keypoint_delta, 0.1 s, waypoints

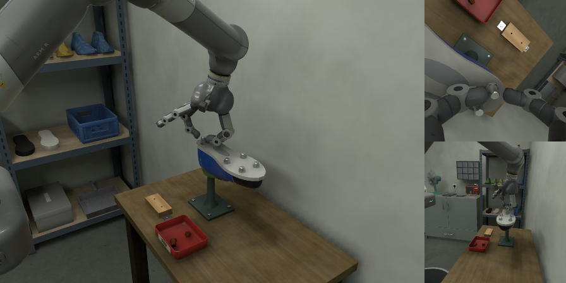R -26 411 923, -24 97 9, -90 -25 34, 19, tips 0 -22 158, 30 124 157, 0 20 160, -30 124 158. Camera 644, 0 41 91, 100 0 0

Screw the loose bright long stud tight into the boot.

R501500501503500499493497498t500500500i500500500m500501501r500500500
